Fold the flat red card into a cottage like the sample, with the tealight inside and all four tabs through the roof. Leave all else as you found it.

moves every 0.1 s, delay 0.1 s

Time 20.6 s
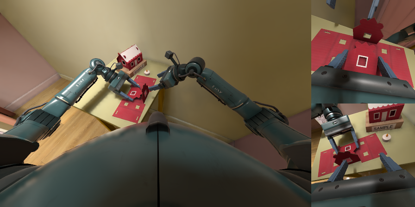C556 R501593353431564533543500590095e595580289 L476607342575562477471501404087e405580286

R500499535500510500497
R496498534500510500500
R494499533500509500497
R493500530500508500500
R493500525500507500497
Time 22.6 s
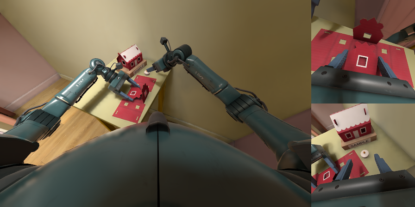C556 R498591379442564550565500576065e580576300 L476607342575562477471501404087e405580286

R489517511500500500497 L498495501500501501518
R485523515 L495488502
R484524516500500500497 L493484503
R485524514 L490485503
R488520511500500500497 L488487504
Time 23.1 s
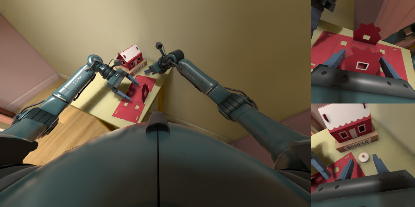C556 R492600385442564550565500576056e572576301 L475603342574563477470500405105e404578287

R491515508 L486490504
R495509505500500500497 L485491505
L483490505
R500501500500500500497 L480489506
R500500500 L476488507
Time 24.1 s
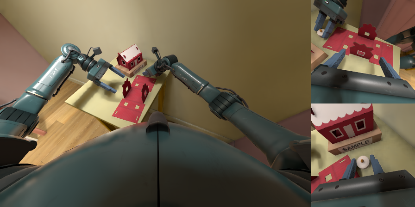C556 R488607389442564550565501576041e565576302 L458591344576564487484499401101e394572281

L498495490499482502497
R500500500500500500497 L498496491499482502500
L498496492499482501497
R500497499500500500497 L498496492499482501500e486494477
R501491499 L499497493499481502497
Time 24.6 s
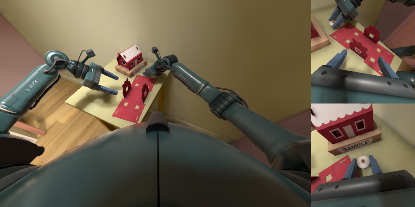C556 R488607389442564550565501576036e565576302 L457589339573567513519498402093e383569267

R503485499500500500497 L500498494499481502500
R504481498 L501498494499482501497
R503481498 L501498494499482501500
R501485498 L501498495499481502497
R501492499 L502499496499481502500
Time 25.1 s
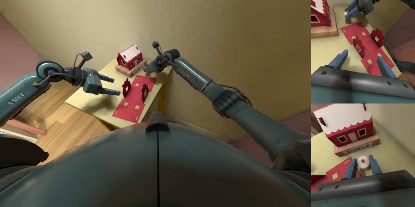C556 R489599388442564550565501576035e568574303 L457587336563569536552497415087e377564258

R501497500 L503500497498482502497
L504500497498482502500
R500500500 L505500498499481502497
L505501498499481502500
L505501498499481501497
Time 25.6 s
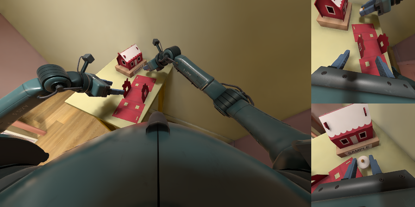C556 R489597388442564550565501576035e568573303 L459587334544572553578498438078e378566258

R500500500 L505501499499482501500
L506501500499484502497
L505501500499487502500
L503500500499491501497
L501500500500495500500
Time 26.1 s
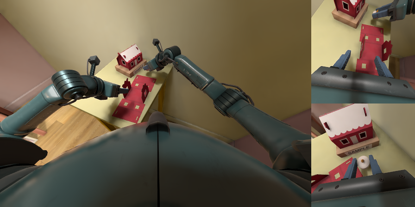C556 R489596388442564550565501576035e568573303 L462587333524574563594500465072e387577266

L501501500500498500497
hold
L500501500500500500497
hold
L500500500500500500497
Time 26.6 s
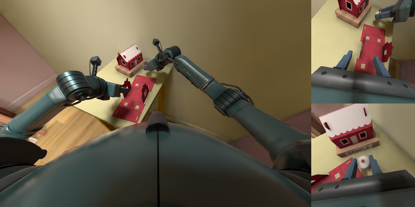C556 R489596388442564550565501576035e569573303 L462587333521574564595500470063e389578268

hold
L500500500500500500497
hold
L500500500500500500497
hold
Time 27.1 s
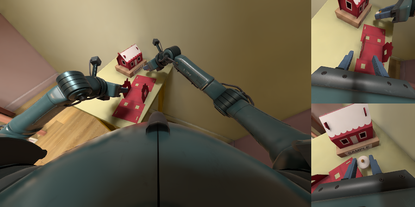C556 R489596388442564550565501576035e569573303 L462587333521574564595500470057e389578268

L500499500500500500497
hold
L500500499500500500497
hold
L500500500500500500497
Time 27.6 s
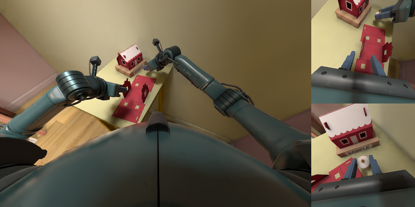C556 R489596388442564550565501576035e569573303 L462587333521574564595500470048e389578268

hold
L500500500500500500497
hold
L500500500500500500497
hold
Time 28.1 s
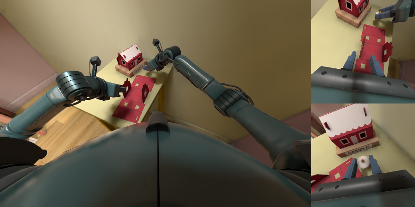C556 R489596388442564550565501576035e569573303 L462587333521574564595500470042e389578268

L500500500500500500497
hold
L500500500500500500497
hold
L500500500500500500497
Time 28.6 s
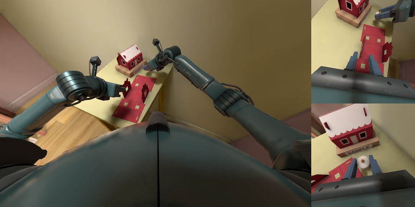C556 R489596388442564550565501576035e569573303 L462587333521574564595500470033e389578268

hold
L500501501500500500497
L501505504
L503510509499500500497
L505517515
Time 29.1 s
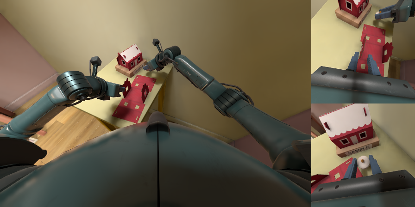C556 R489596388442564550565501576035e569573303 L462588334521574564595500470027e390578268

L505521520500500500497
L505523520
L505520518500500500497
L504515514
L502510509500500500497
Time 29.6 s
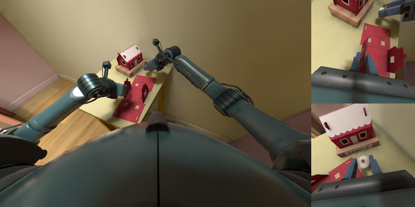C556 R489596388442564550565501576035e569573303 L465598344521575563595499470018e395583269

L501506505
L500502502500500500497
L498500501
L498499501500500500497
L498500500
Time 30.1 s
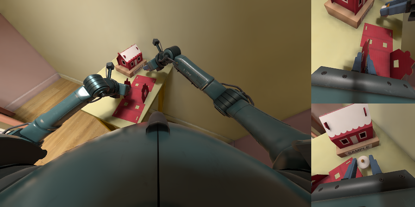C556 R489596388442564550565501576035e568573303 L465601346521575563595499470012e396584270

L498500500500500500497
hold
hold
hold
R505496494500496500500 L500500501500504500500
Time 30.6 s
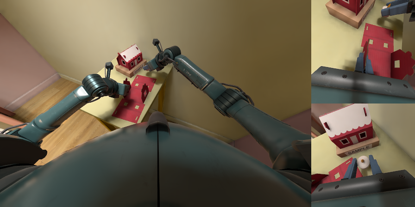C556 R489596388442564550565501576035e569573303 L465601346521575563595499470002e395583270

R510492486500492500500 L499500502500508500500
R514488479500489500500 L499500503500512500500
R515487474500486500500 L499500504500515500500
R515487472500484500500 L499500506500517500500
R513488471500483500500 L498500507500518500500
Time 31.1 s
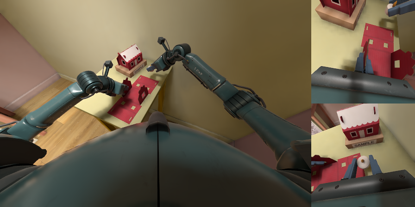C556 R495591378434564538550500586035e578574301 L464601348533575558587499451002e391579269

R508491470500483500500e514502493 L497500507501518500500
R504494470500483500500 L497500507501518500500
R501497470500483500500 L497501507500518500500
R498500470500483500500 L497501506500518500500
R494503470500483501500 L496501506500518500500
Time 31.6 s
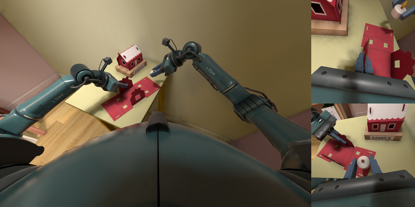C556 R498588362425564517521499598035e586575298 L463602352550575544566500425002e387573271

R491505471500484500500 L496501506500518500500
R489507474499485500500 L497501506500518500500
R488507477499487500500 L498501505501518500500
R490506483500490500500 L498501504501518500500
R493504489500493500500 L498501503500518500500
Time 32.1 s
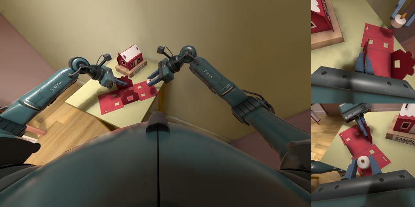C556 R493591348423564496494500600035e585576297 L461602355562574525537500407002e389571276

R497503495 L499501503500516500500
R499501498500499500500 L500501502501514500500
R499500499 L500501501501511500500
L500501501500507500500
L500502501500503500500
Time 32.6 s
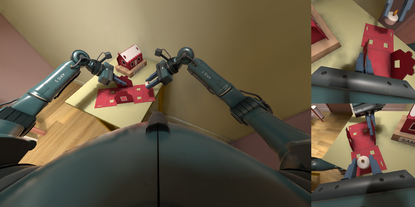C556 R492592345424564492489499599035e584577297 L461602356566574509512500401002e394571282

L500501500500501500500
hold
hold
L500501500500500500524
hold
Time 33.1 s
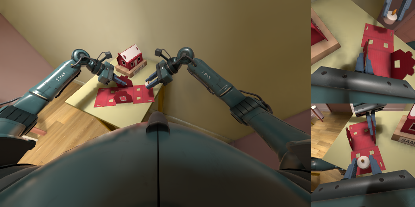C556 R492592345424564492490500599035e584577297 L461602356566575507510500401002e394571283

hold
hold
hold
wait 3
L496497500
L490490499
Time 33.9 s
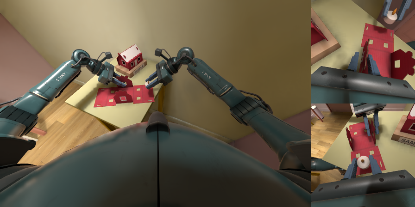C556 R492592345424564492490500599035e584577297 L461602356566575507510500401026e394571283

L483481499
L477474498
L476471492
L479474482
L488482472
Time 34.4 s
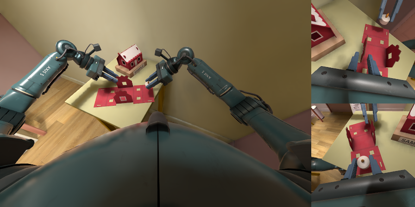C556 R492592345424564492490500599035e584577297 L451591354566575507510501401026e389566281

L497492463
L503498460
L505500463
L505500470
L503501478
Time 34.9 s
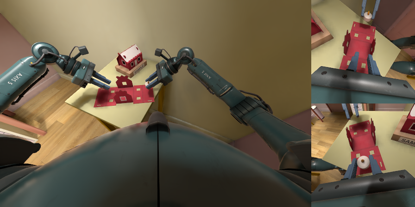C556 R492592345424564492490500599035e584577297 L449587335566575507510501401026e378560266

L502500487
L500500495
L500500499
hold
hold
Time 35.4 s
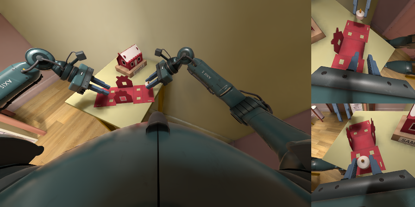C556 R492592345424564492490500599035e584577297 L450587329566575507510500401026e376558261

hold
L505506500500500500497
L511512500
L517519500500500500497
L521523501
L521524501500500500497
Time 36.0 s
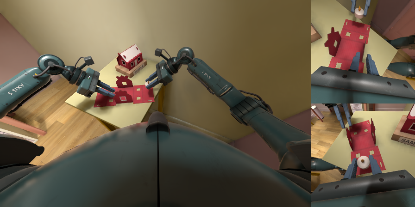C556 R492592345424564492490500599035e584577297 L456593329566575507510500401020e377561263

L518521501
L514516501500500500497
L510511500
L505506500500500500497
hold
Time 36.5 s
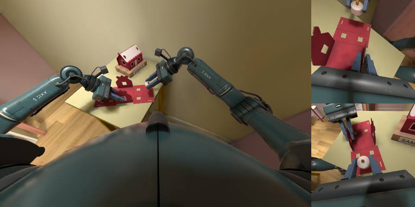C556 R492592345424564492490500599035e584577297 L464602329566575507510500401011e382568266

L500500499500500500497
hold
L500500499500500500497
L500500498
hold
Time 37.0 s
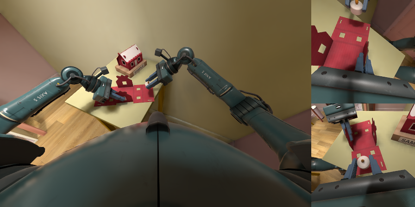C556 R492592345424564492490500599035e584577297 L464602329566575507510500401002e382568266

L500500499
L500500499
L500500498500500500507
hold
L500500499
hold
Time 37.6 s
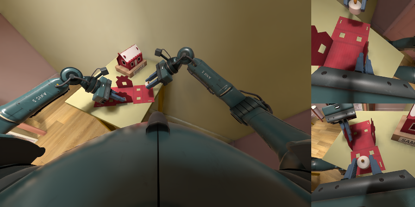C556 R492592345424564492490500599035e584577297 L464602328566575507510500401002e381568265

R499500500 L500500499500500500524
R491503499
R480507498
R468511498
R460513498 L499499500
